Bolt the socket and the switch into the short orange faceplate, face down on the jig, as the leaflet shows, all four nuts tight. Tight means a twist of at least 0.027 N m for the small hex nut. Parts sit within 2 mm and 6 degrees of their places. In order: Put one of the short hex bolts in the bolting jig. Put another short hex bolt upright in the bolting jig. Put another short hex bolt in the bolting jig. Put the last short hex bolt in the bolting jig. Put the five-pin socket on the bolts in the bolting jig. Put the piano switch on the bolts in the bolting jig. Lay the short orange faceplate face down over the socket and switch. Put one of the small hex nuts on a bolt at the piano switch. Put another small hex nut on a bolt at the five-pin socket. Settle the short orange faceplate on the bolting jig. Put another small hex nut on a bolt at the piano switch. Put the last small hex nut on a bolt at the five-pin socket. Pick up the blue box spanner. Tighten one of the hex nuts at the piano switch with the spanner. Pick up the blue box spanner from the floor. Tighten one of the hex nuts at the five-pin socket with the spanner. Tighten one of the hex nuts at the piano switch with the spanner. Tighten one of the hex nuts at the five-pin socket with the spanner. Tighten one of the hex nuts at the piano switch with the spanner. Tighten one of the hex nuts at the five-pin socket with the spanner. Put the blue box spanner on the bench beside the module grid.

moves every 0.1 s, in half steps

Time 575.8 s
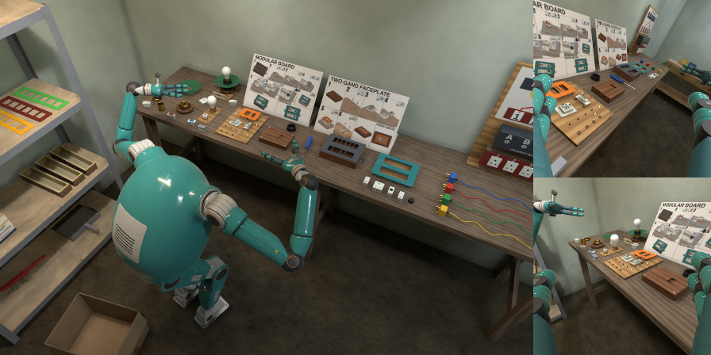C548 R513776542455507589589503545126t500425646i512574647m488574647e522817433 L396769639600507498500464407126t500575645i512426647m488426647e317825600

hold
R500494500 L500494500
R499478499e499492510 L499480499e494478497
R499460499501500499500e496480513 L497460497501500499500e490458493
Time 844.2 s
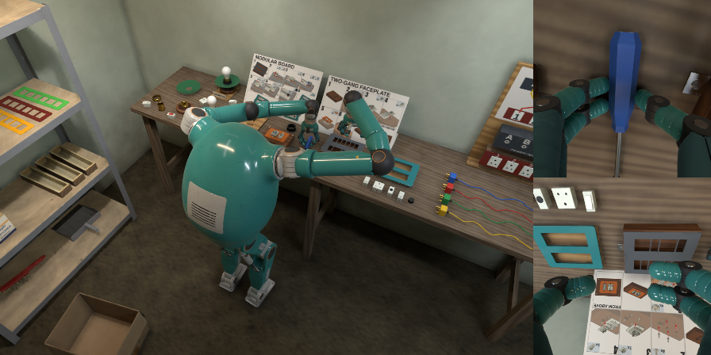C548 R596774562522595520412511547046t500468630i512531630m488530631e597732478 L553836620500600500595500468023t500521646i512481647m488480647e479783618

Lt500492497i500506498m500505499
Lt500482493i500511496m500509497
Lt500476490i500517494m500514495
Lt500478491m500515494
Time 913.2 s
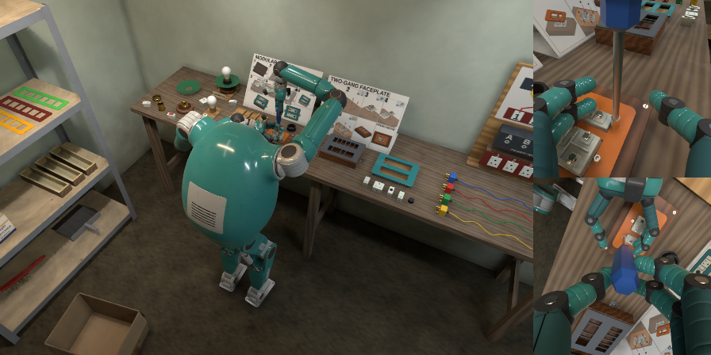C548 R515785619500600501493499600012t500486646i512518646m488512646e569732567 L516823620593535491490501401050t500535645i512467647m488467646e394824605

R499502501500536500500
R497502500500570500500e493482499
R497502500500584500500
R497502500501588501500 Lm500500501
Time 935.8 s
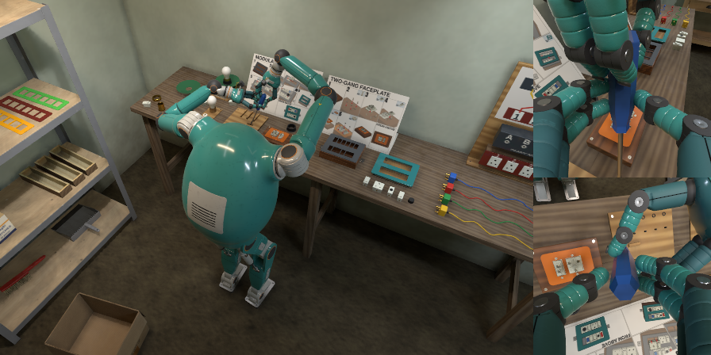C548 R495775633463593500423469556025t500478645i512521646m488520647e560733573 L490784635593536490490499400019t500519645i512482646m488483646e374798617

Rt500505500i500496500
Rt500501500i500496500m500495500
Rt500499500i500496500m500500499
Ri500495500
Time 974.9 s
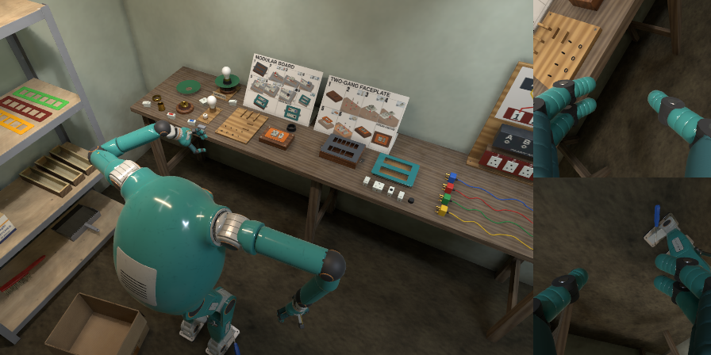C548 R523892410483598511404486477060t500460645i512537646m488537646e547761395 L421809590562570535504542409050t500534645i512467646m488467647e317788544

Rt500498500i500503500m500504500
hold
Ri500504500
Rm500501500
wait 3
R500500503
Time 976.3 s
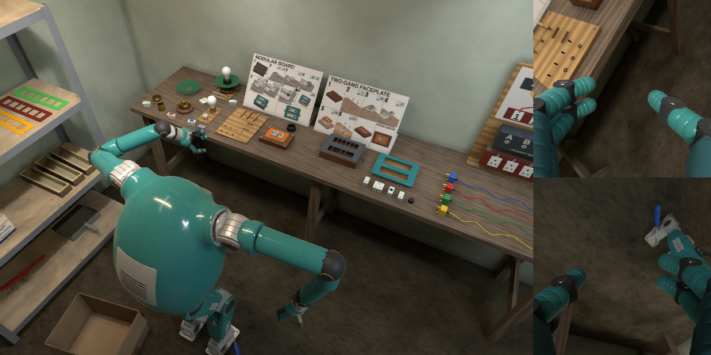C548 R523892410483598511404486477070t500456646i512543647m488543646e547762395 L421810590562570535504542409050t500534645i512467646m488467647e317788544

R498524496e504524504 L500528500499500501500e500528503
R496530496497500500500e504530504 L499534499e499534507
R500532500e503532503 L499532501500500500500e496534507
R500540500e503542503 L499542499e497542506
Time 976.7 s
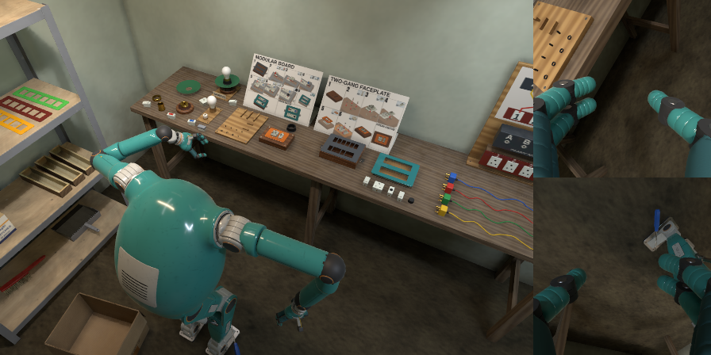C548 R523899409482598509404485478070t500456646i512543647m488543646e548769396 L421819590562571534504541409050t500534645i512467646m488467647e317796545

R501544501e501544501 L500542500e497544503
R500550500e501550501 L500550500e497546500
R501546501e501546501 L500544500e499542501
R500540503e501540501 L499538501e497538503
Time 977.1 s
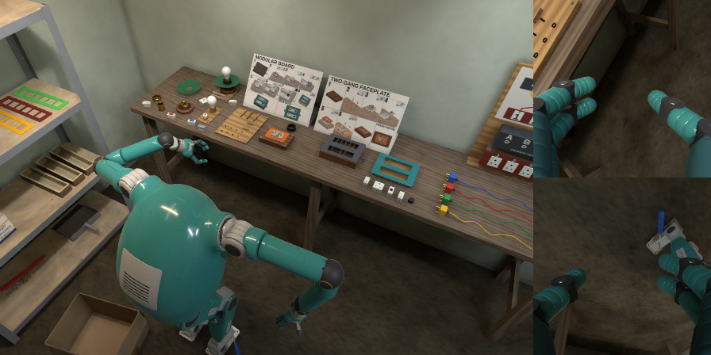C548 R523908409483598509404485478070t500456646i512543647m488543646e549779397 L421827590562571534504541409050t500534645i512467646m488467647e316805546

R500538503e501538501 L500536500e499538504
R501538501e501538501 L500536500e500540503
R501540501e501540501 L501538501e499540501
R501538501e501538501 L501538501e499538501
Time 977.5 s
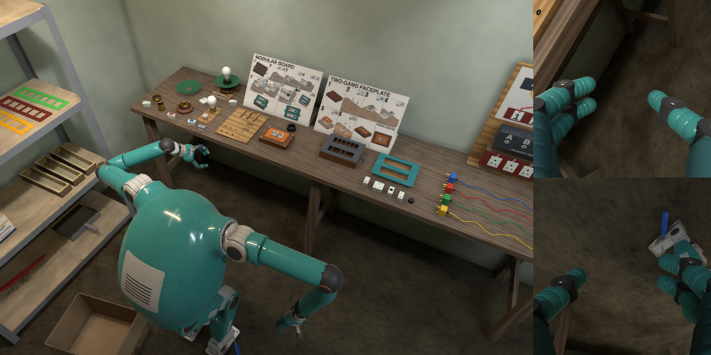C548 R523917409483598509404485477070t500456646i512543647m488543646e549787397 L421836590562571534504541409050t500534645i512467646m488467647e316814546

R500536500e501536501 L500536500e499536501
R500536500e501536501 L500534500e497536500
R499534501e500534500 L500532500e499534501
R500534503e500536500 L500534500e499536501
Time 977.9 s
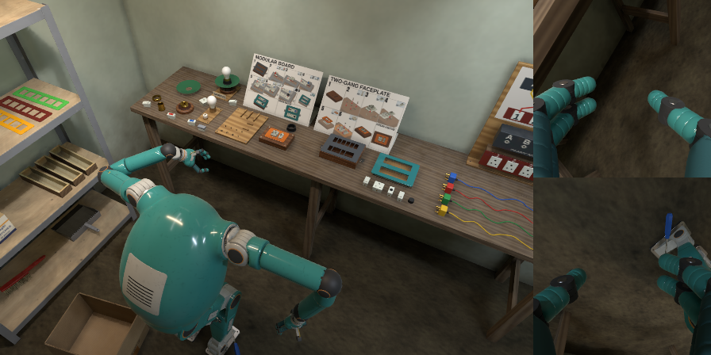C548 R523926409483598509404485477070t500456646i512543647m488543646e550795397 L421844590562571535504541409050t500534645i512467646m488467647e316821546

R500540500e501540501 L500540500e499540499
R501538501501498499500e501538501 L500536500e499536499
R501534501e501534501 L500532500e497532500
R500534500e501534501 L500534500e499534501
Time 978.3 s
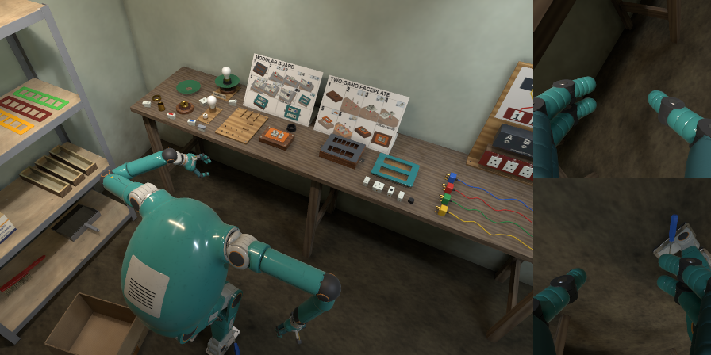C548 R523934409483598510404486477070t500456646i512543647m488543646e550803398 L421852590562571534504541409050t500534645i512467646m488467647e316829547

R500538500e501538501 L501538501e500538500
R500536500e500536500 L500536503e499536499
R501532501e501532501 L500532500501500499500e497532500
R500536500e501538501 L500538500e497538500
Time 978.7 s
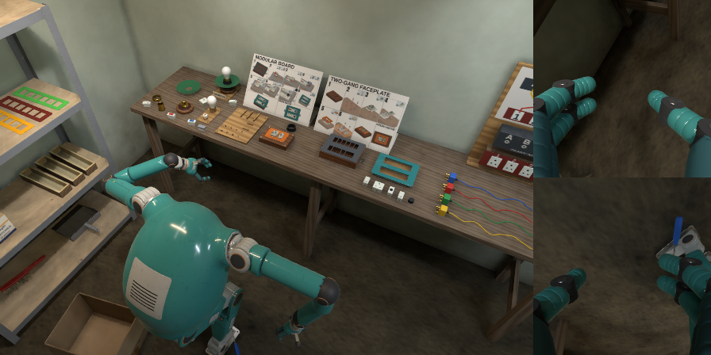C548 R523941409483598510404486477070t500456646i512543647m488543646e550811398 L421860590562570535504541409050t500534645i512467646m488467647e316837547

R500544503e501544501 L500544500e500544500
R500544500e501544501 L500542500e501544501
R500542500e503542503 L500542500e500544503
R500544500e501546501 L499546501e501546501
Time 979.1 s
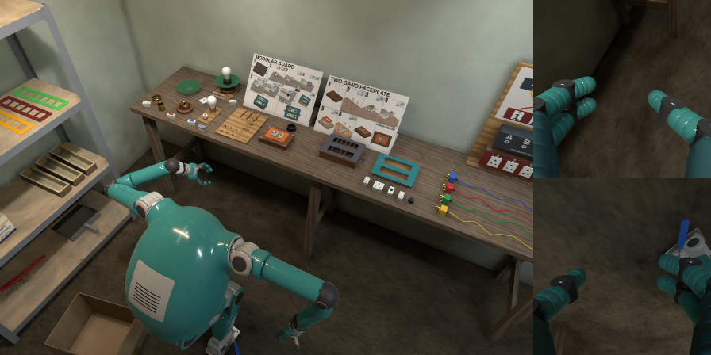C548 R523951409483598510404486477070t500456646i512543647m488543646e551821398 L421869590562570535504542409050t500534645i512467646m488467647e316846547

R500546503e501546501 L499546501e501546501
R500544500e503544503 L500542500e500546503
R500542500e503544503 L500542500e502548504
R500546500e501546501 L500546500e501550501
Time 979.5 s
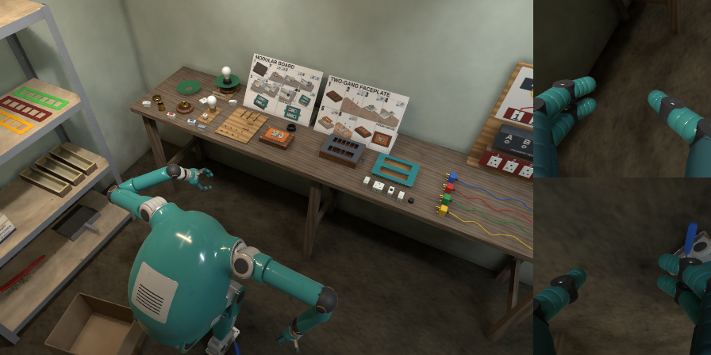C548 R523960409483598510404486477070t500456646i512543647m488543646e551830399 L421879590562570535504542409050t500534645i512467646m488467647e316857547

R499546501e501546501 L500546500e501548501
R500544503501500501500e501544501 L500542500e501548501
R500540500e503540503 L500540500e502548504
R500540500e503542503 L500540500e502548504
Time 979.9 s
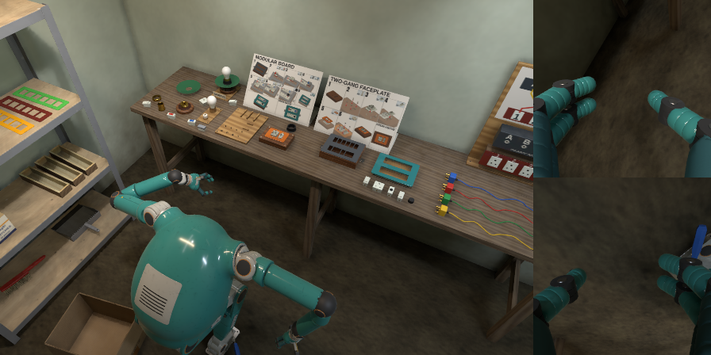C548 R523970410482598510404485477070t500456646i512543647m488543646e551840399 L421888590562570535504542409050t500534645i512467646m488467647e316867548

R501540501e501540501 L500538500e502548504
R501536501e501536501 L500532500e502546504
R500528500e501528501 L500526500e502540504
R500520500e500520500 L500520500e500528503
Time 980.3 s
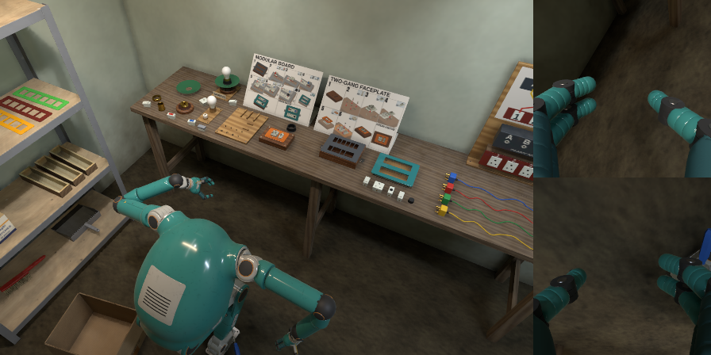C548 R523977410483598510404485477070t500456646i512543647m488543646e552848400 L421895590563570535504542409050t500534645i512467646m488467647e316877549

R501512501501500499500e499512499 L500512500500498500500e499516501
Re499506499
L500502500500500500500
hold
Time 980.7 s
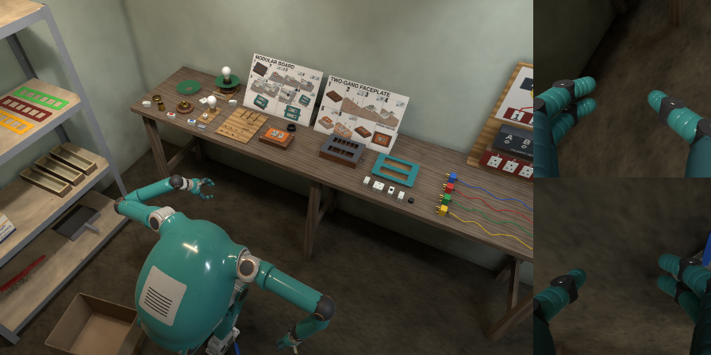C548 R524979410483598511404486477070t500456646i512543647m488543646e552849400 L421897590562570535505542409050t500534645i512467646m488467647e316879549

hold
hold
hold
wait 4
R489504500t500503500i500497500m500496500
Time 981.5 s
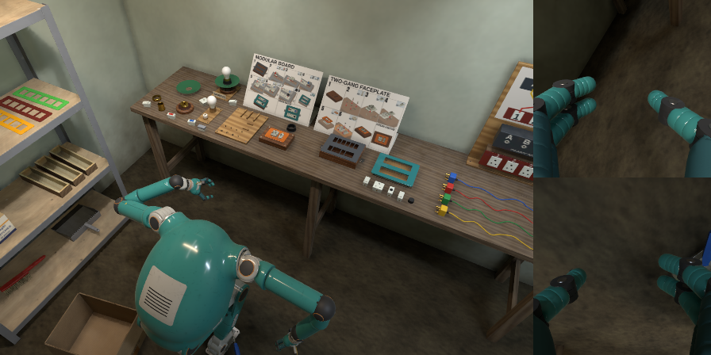C548 R523979410483598511404486477070t500456646i512543647m488543646e552849400 L421897590562570535504542409050t500534645i512467646m488467647e316879549

R475508501499500499500t500505500i500495500m500495500
R455514501498498496500m500495500
R438518502497498494500t500505500i500495500m500495500
R422522503496498493500t500505500i500495500m500495500
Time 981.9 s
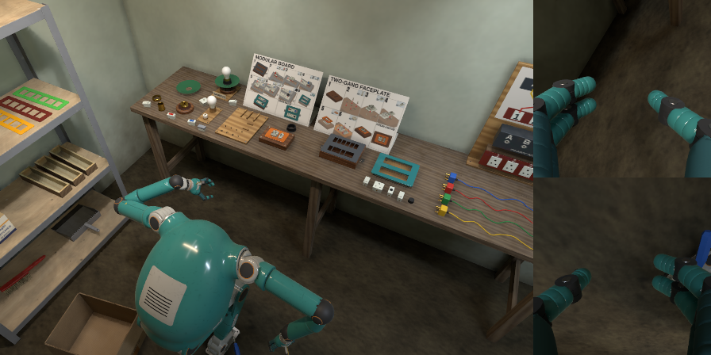C548 R512982410486599509404489476059t500461646i512537647m488537646e551855399 L421897590562570535504542409050t500534645i512467646m488467647e316879549

R417524503496498493500t500505500i500495500m500495500
R414524504496498493500i500497500m500497500
R417524503496498493500t500512498i500491499m500491499
R415524505496498493500t500504499i500497500m500497500
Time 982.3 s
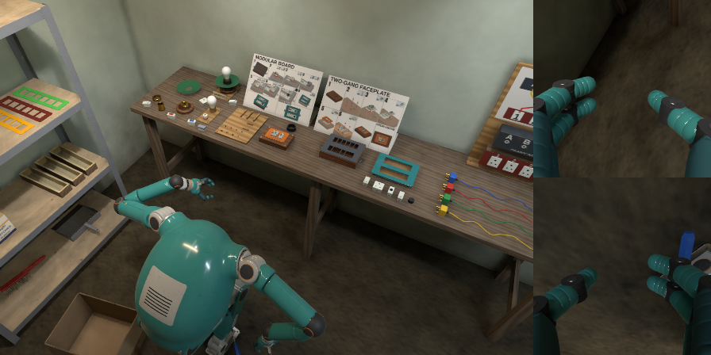C548 R494988411491599506404493475044t500470645i512531646m488531646e544869392 L421897590562570535504542409050t500534645i512467646m488467647e316879549

R415524502496498493500t500499500i500501500m500501500
R417524503497498494500i500503501
R417524503497498494500
R414524504496498493500i500501500
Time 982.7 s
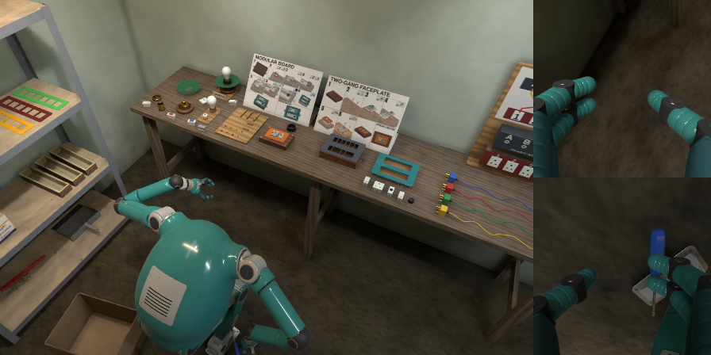C548 R475993411496600503404497473049t500467645i512533647m488533646e530884386 L421897590562570535504542409050t500534645i512467646m488467647e316879549

R417526503496498493500i500499499
R431538503497498494500t500504499i500496499m500497500
R451548503497498497500t500502500i500498500m500498500
R475540501t500506499i500496500m500496500
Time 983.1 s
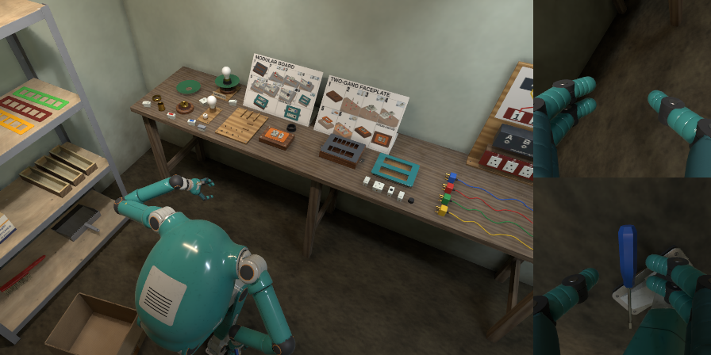C548 R462999412499600500404500472045t500469645i512531646m488531646e515896383 L421897590562570535504542409050t500534645i512467646m488467647e316879549

R493528499499500499500t500499500i500500501m500499500
R500516500i500501500
hold
Rt500499501
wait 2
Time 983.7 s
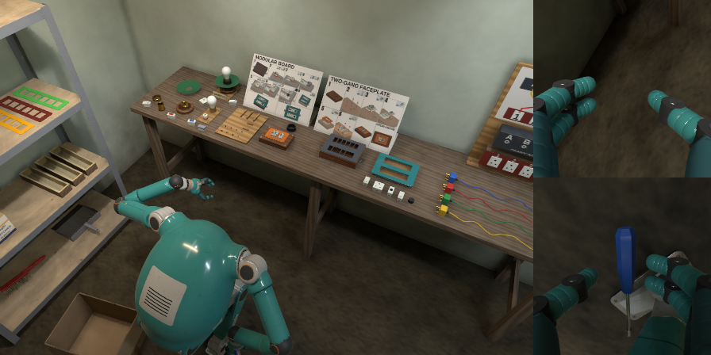C548 R462999412500600500404500472046t500468645i512531646m488530646e513899384 L421897590562570535504542409050t500534645i512467646m488467647e316879549

R496520507t500502500i500498500m500499500
R490538516t500505499i500496500m500496500
R489538517t500501500i500499500m500500501
R489532514m500501500
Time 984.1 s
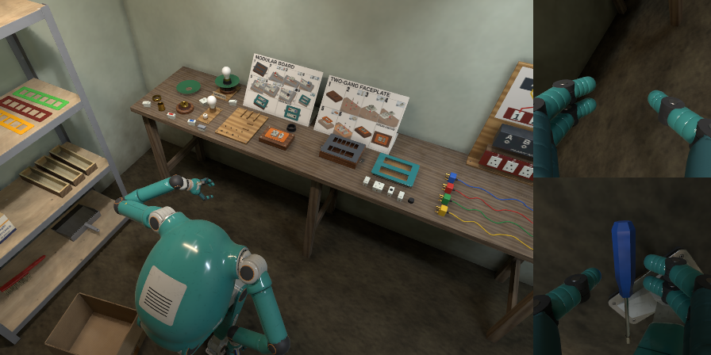C548 R460999414500600500404500472041t500471645i512529646m488528646e510903387 L421897590562570535504542409050t500534645i512467646m488467647e316879549

R493528507
R497526503
R500522500
R500516500
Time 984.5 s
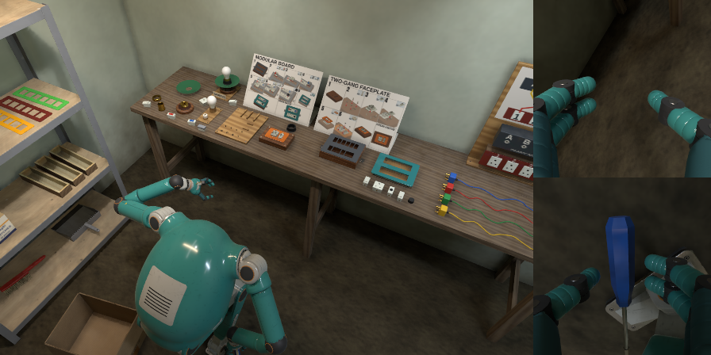C548 R459999415500600500404500472044t500470646i512530646m488530646e508907389 L421897590562570535504542409050t500534645i512467646m488467647e316879549

hold
hold
hold
Rt500505500i500495500m500496500
hold
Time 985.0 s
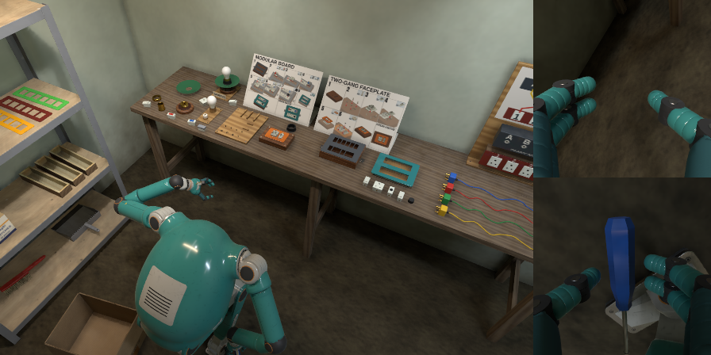C548 R459999415500600500404500472040t500472646i512528646m488529646e507907389 L421897590562570535504542409050t500534645i512467646m488467647e316879549

Rt500505500m500496500
Rt500505500i500495500m500496500
Rt500505500i500495500m500496500
Rt500505500m500496500
Rt500505500i500495500m500496500
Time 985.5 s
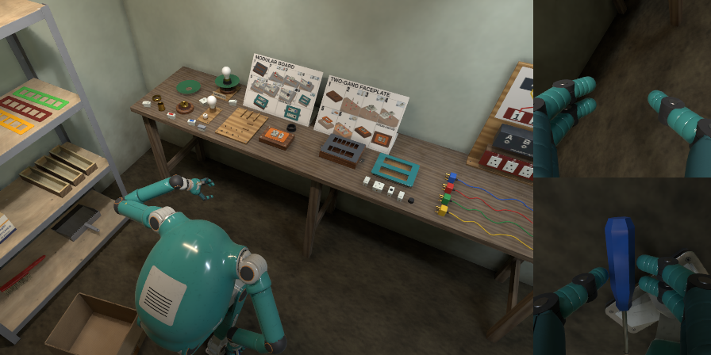C548 R459999415500600500404500472027t500478646i512521646m488524646e507907389 L421897590562570535504542409050t500534645i512467646m488467647e316879549

Rt500505500i500496500m500496500
Rt500505500i500496500m500496500
Rt500500499i500501500m500496500
Rt500499500m500496501
Rm500499501
Rt500508498i500495499m500497499
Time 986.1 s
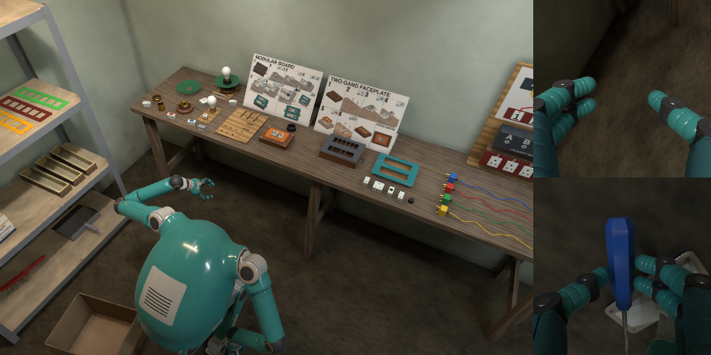C548 R459999415500600500404500472022t500480646i512520647m488519647e507907389 L421897590562570535504542409050t500534645i512467646m488467647e316879549

hold
Ri500495499
hold
Rm500496499
R500500500
R500496500
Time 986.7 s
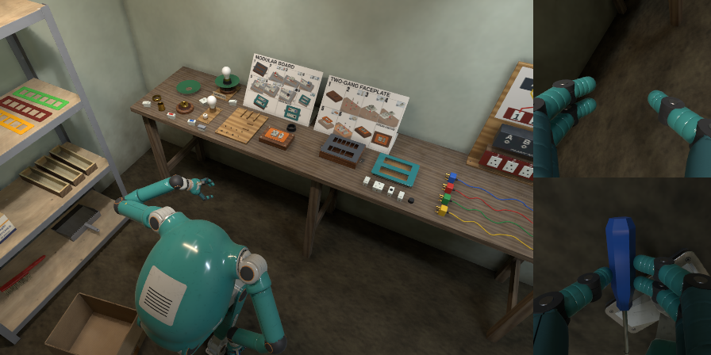C548 R459999415500600500404500472019t500482646i512519647m488519647e507907389 L421897590562570535504542409050t500534645i512467646m488467647e316879549

R500490500
R500484500
R500486500i500496499m500496499
Rt500503499i500497499m500498499
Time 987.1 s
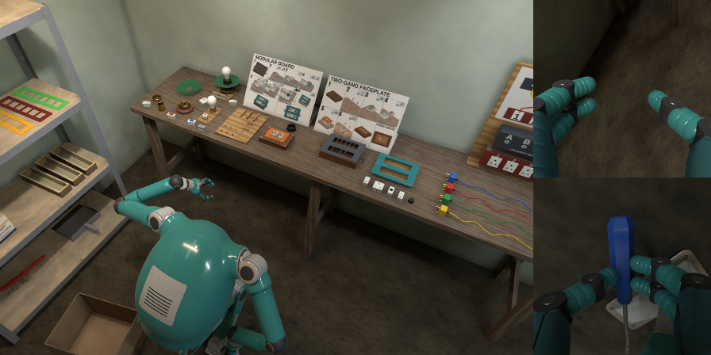C548 R459999415500600500404500472012t500487644i512516646m488516646e508906388 L421897590562570535504542409050t500534645i512467646m488467647e316879549

Rt500503499i500497499m500498499
Rt500504499i500497499m500498499
Rt500501502i500498501m500498501
Rt500492503i500505502m500504502
Rt500479502i500515502m500513502
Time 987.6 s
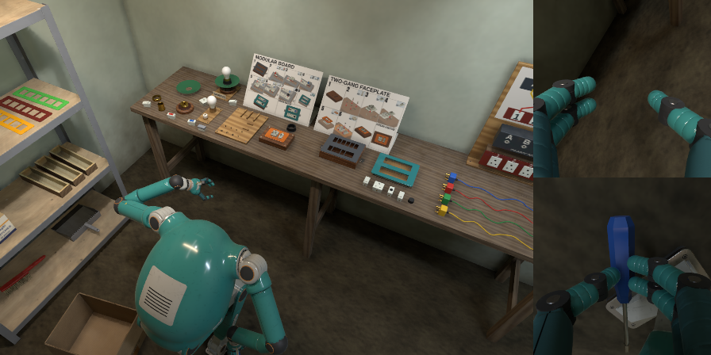C548 R459999415500600500404500472011t500487645i512515646m488515646e508906388 L421897590562570535504542409050t500534645i512467646m488467647e316879549

Rt500475501i500518501m500515501
Rt500485500i500512500m500511500
Rt500496500i500505500
Rt500502500
Ri500499500
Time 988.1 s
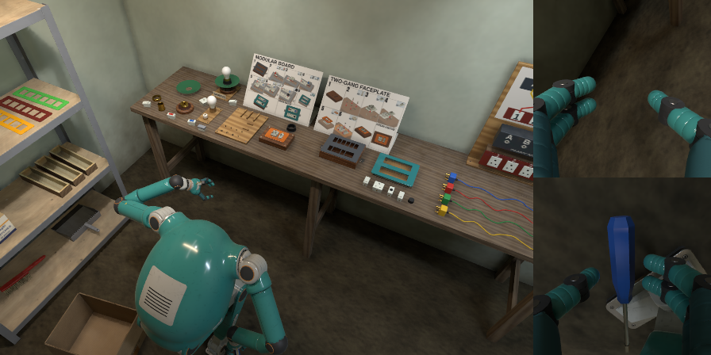C548 R459999415500600500404500472042t500469646i512529647m488528647e508906388 L421897590562570535504542409050t500534645i512467646m488467647e316879549

R499504504500502500500
R497510509
R495512511
R496512510
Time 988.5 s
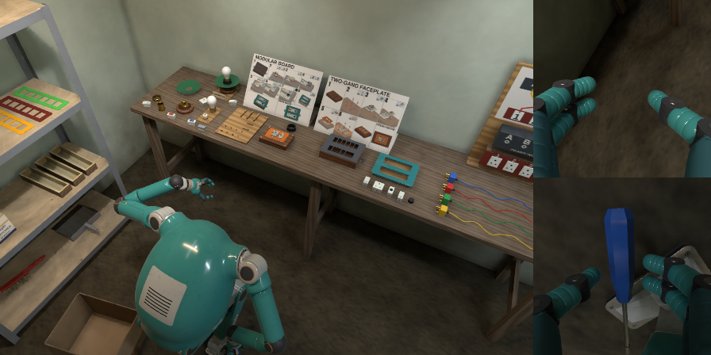C548 R458999417500600500404500473041t500470646i512528647m488528647e507907389 L421897590562570535504542409050t500534645i512467646m488467647e316879549

R497510506
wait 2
Rt500503500i500497500m500497500
Rt500506500i500494500m500495500
Rm500495500
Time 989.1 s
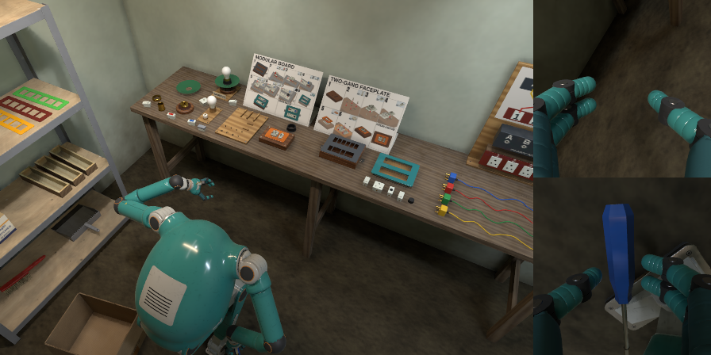C548 R458999418500600500404500473038t500471646i512527647m488527647e507908390 L421897590562570535504542409050t500534645i512467646m488467647e316879549

Rt500506500i500494500m500495500
Rt500506500i500494500m500495500
Rt500506500i500494500m500495500
Rt500506500i500494500m500495500
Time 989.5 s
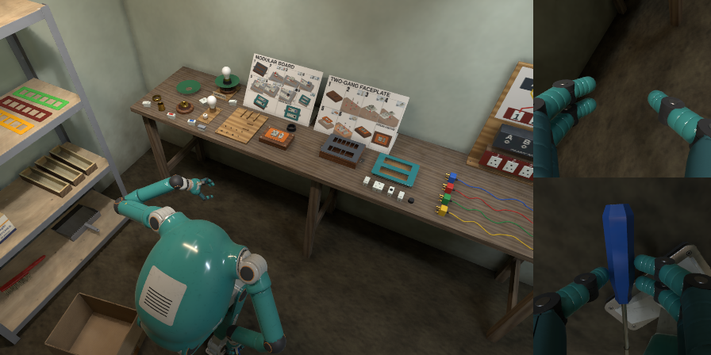C548 R458999418500600500404500473023t500480646i512519647m488520647e507908390 L421897590562570535504542409050t500534645i512467646m488467647e316879549

Rt500501500i500499500m500495500
Rm500498500
Rt500505498i500495498m500498499
R501500501t500509497i500493498m500497498
Ri500494498
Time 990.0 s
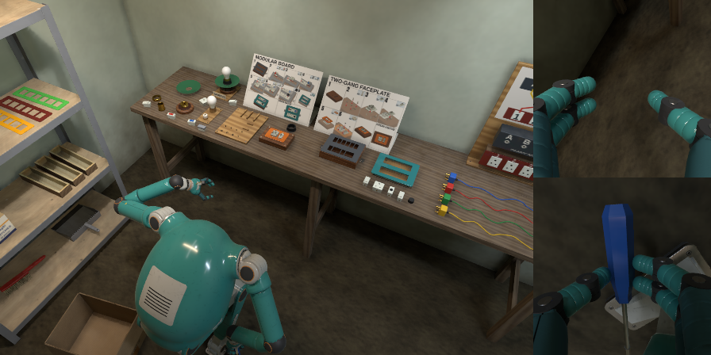C548 R458999418500600500404500473020t500481646i512518647m488518647e507908390 L421897590562570535504542409050t500534645i512467646m488467647e316879549

Rt500507498m500496499
hold
Ri500494498
hold
R503500500500498500500
R507500498500494500500
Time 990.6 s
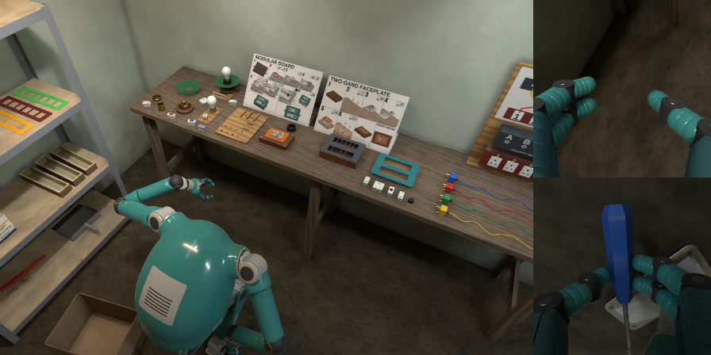C548 R458999418500600500404500472019t500482646i512518647m488518647e507908390 L421897590562570535504542409050t500534645i512467646m488467647e316879549

R514500500500488500500
R521500498500484500500
R527502498500480500500
R530502498500476500500
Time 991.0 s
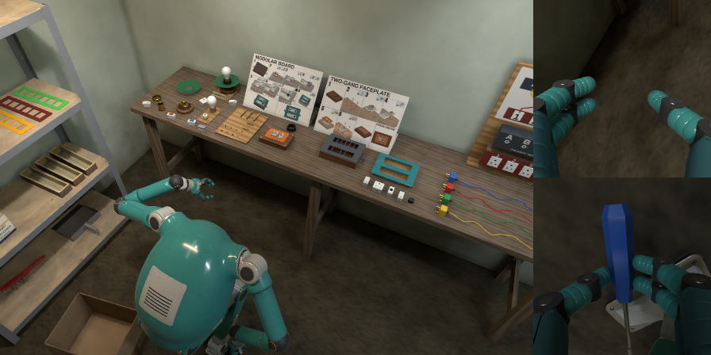C548 R463999418500600500408500461019t500482646i512518647m488518647e512908392 L421897590562570535504542409050t500534645i512467646m488467647e316879549

R530500498500476500500
R530500498500476500500
R528502499500478500500
R527502498500480500500
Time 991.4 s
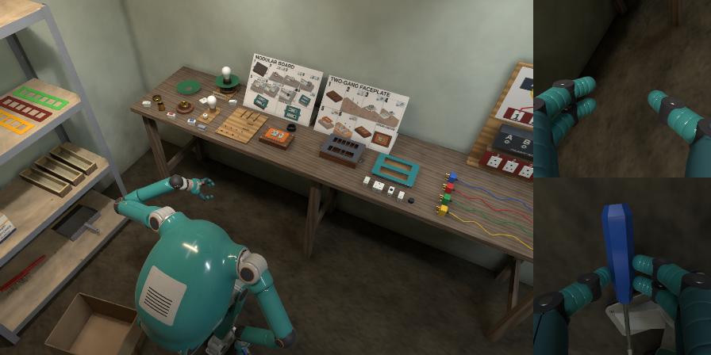C548 R469999417500600500416500446019t500482646i512518647m488518647e518907395 L421897590562570535504542409050t500534645i512467646m488467647e316879549

R521500498500484500500
R514500500500490500500
R506502500
R503502500500498500500
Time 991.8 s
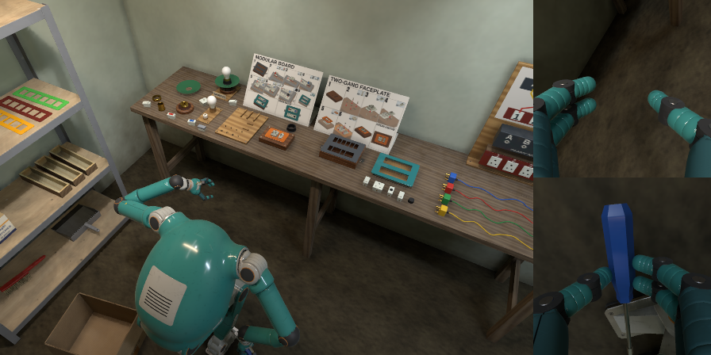C548 R472999417499600500421499439019t500482646i512518647m488518647e521906396 L421897590562570535504542409050t500534645i512467646m488467647e316879549

hold
hold
hold
R503500497
hold
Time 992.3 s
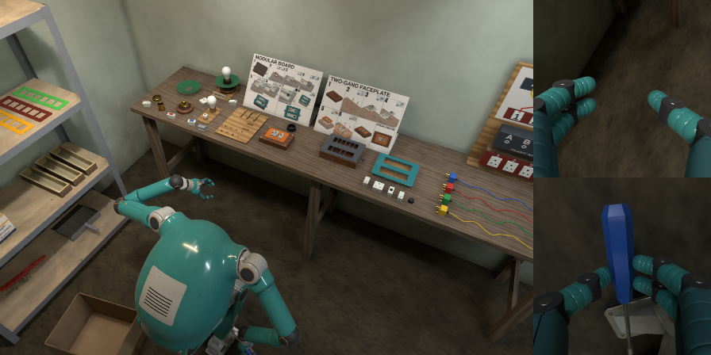C548 R472999417499600500421499438019t500482646i512518647m488518647e522906396 L421897590562570535504542409050t500534645i512467646m488467647e316879549

R501502499t500504499i500496499
Rt500501500i500499500m500499500
Rt500499500i500501500m500501500
Rt500498500i500502500m500503500
Rt500497500i500504500m500504500
Rt500496500i500505500m500505500
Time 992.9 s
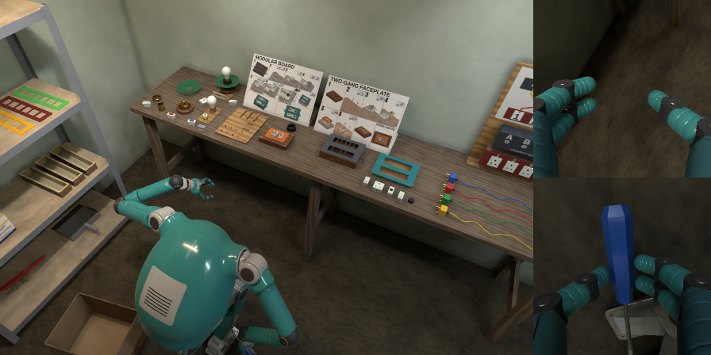C548 R473999417500600500421500438025t500479646i512520647m488521647e522905396 L421897590562570535504542409050t500534645i512467646m488467647e316879549

Rt500492500i500507500m500507500
Rt500494500m500504500
Ri500503500
hold
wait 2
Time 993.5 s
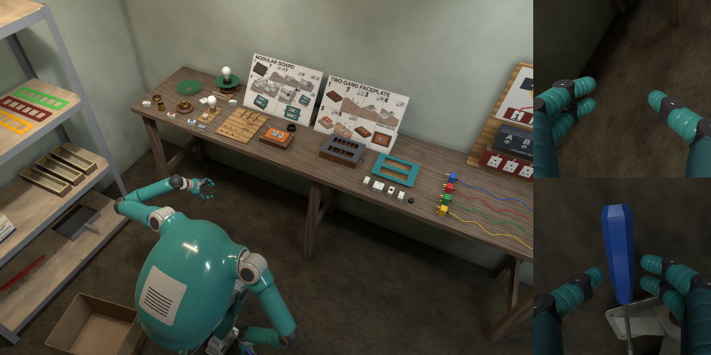C548 R472999417499600500421500438036t500473646i512526647m488526647e522906396 L421897590562570535504542409050t500534645i512467646m488467647e316879549

R500488500
R500474500
R500464500
R500462500500504500500
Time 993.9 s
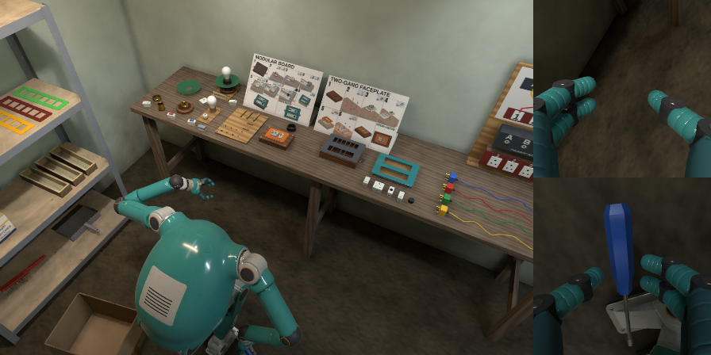C548 R472999417499600500421499438036t500473646i512526647m488526647e524903395 L421897590562570535504542409050t500534645i512467646m488467647e316879549

R504474496500518500500
R506488494500538500500
R507498490500566500500
R508502488500590500500
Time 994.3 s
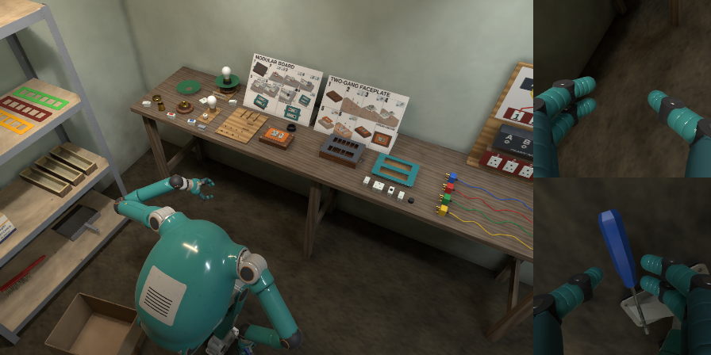C548 R474999416499600500407499464036t500473646i512526647m488526647e522899390 L421897590562570535504542409050t500534645i512467646m488467647e316879549

R511502486500600500500e459476456
R512502487500604500500e456476456
R512502487500604500500
R511502486500604500500
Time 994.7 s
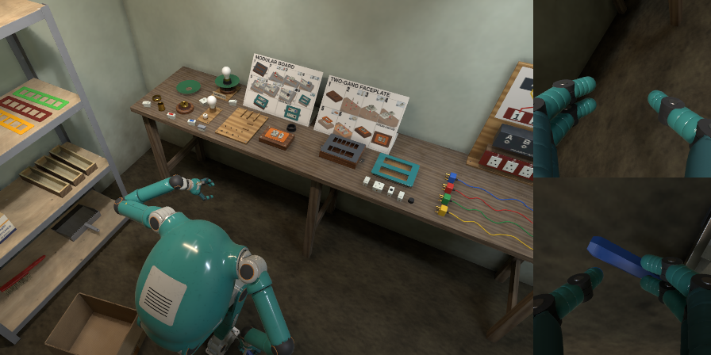C548 R476999413500600500408500539036t500473646i512526647m488526647e512894380 L421897590562570535505542409050t500534645i512467646m488467647e316880549

R511500486500602500500
R512502487500602500500
R511502488500602500500
R510500490501604501500
